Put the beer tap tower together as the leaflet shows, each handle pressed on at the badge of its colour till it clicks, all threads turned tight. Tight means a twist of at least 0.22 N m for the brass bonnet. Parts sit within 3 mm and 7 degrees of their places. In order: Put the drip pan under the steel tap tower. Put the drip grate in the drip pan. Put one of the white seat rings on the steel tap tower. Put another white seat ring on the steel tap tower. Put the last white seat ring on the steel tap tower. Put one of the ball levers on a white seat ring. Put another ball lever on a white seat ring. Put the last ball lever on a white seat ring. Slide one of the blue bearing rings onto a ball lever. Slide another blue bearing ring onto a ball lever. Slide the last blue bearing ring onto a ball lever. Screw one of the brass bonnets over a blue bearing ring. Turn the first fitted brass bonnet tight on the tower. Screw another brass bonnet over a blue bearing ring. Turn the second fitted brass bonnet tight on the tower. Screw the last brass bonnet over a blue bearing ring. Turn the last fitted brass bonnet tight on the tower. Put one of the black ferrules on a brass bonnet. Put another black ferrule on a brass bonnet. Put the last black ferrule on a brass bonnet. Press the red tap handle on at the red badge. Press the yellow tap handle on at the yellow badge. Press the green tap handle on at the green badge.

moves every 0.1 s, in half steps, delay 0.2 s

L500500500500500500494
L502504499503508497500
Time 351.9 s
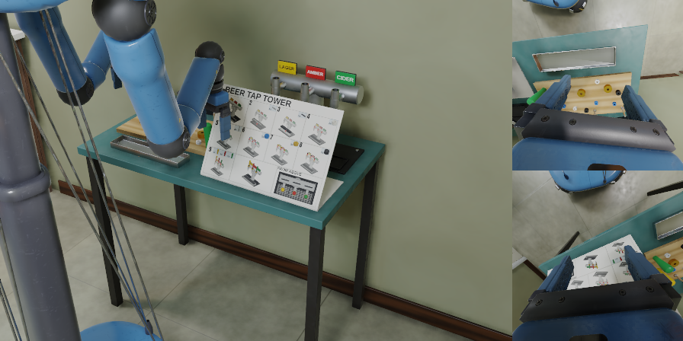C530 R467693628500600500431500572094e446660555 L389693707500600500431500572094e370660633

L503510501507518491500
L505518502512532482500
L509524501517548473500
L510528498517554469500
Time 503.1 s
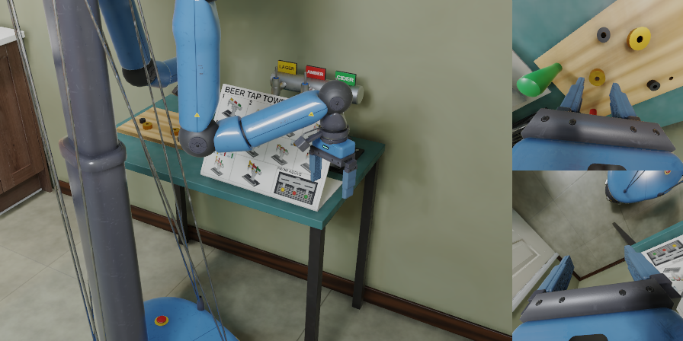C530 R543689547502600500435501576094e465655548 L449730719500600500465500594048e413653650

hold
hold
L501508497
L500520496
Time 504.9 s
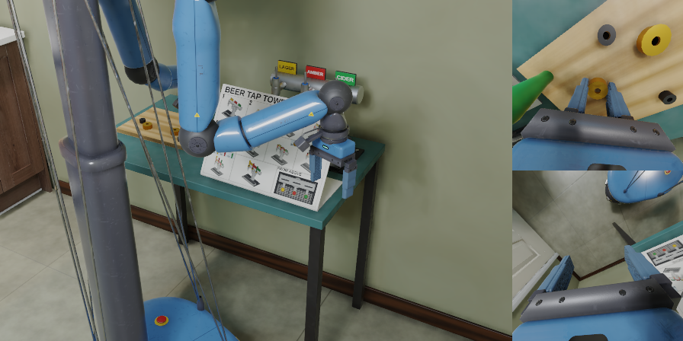C530 R543689547502600500435501576094e465655548 L449741718500600500465500594035e415652653

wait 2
L502484499
L503466496
L505452491500498500500
L507444488498494501500
L513428482498492501500
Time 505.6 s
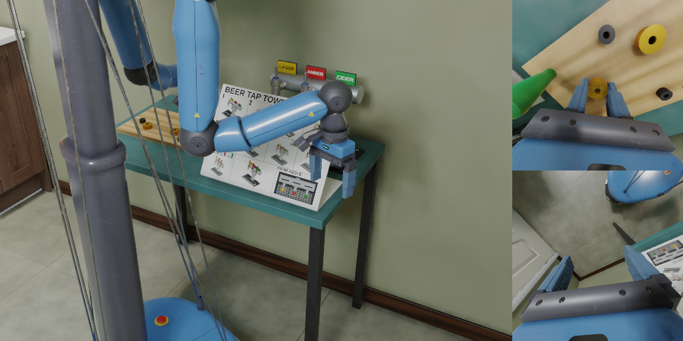C530 R543689547502600500435501576094e465655548 L449738718500600500465500594035e414652651

L519414475499490503500
L532404471500488500500
L546402466500484500500
L561406465501482497500
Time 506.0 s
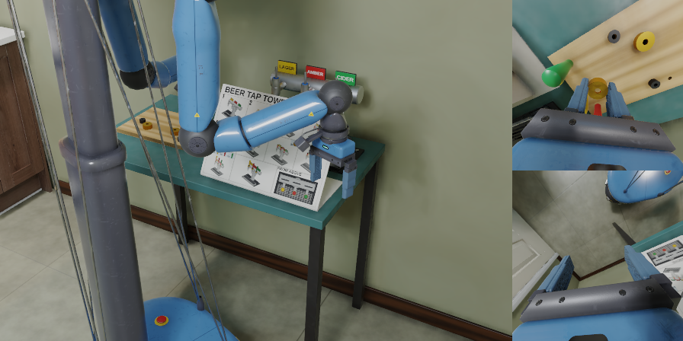C530 R543689547502600500435501576094e465655548 L452721714499600500459500591035e412654646

L573412466502482495500
L582418468504480494500
L589424467503478492500
L591428468503478492500
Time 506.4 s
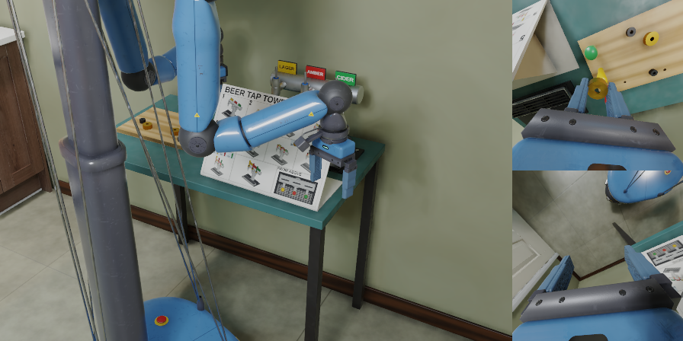C530 R543689547502600500435501576094e465655548 L464701707501600501448499586035e414654644

L594432469505480493500
L594432469505480493500
L595434471505480491500
L598438472505478491500
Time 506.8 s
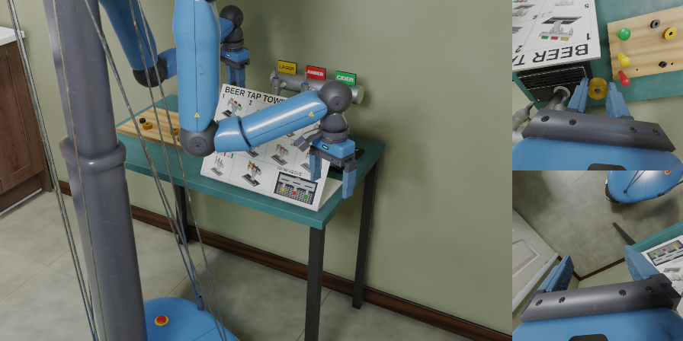C530 R543689547502600500435501576094e465655548 L482687701505600505436500577035e423652647

L600442473504478494500
L602448476500480496500
L604454480497482499500
L601468483491484504500
